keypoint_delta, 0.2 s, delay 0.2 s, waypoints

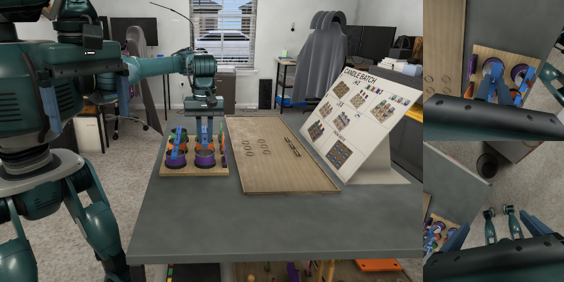R -203 155 481, 0 100 0, -69 0 -73, 110. L -19 328 816, 1 100 0, -100 1 -2, 17. Base. Camera 430, 0 38 92, 100 0 0

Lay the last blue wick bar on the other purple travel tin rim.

R500500500 L500509500509499500491500500 B500500500
